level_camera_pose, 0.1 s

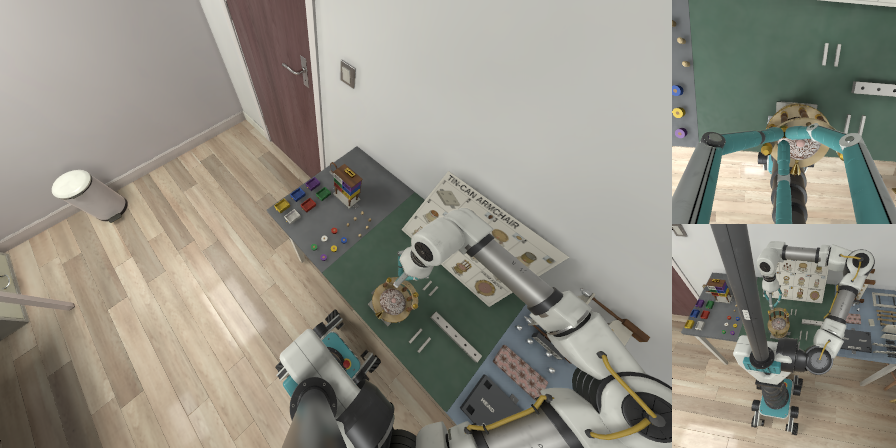R 205 756 191, 0 100 0, 28 0 -96, 5, tips 0 -8 200, 7 4 200, -9 5 199. Base. Camera 1773, 0 89 45, 100 0 0
R551689298500600500528500404005t500500500i500500500m500500500 B500500500

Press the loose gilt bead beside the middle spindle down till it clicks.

R551689298500600500528500404000t500505500i495497500m504498500
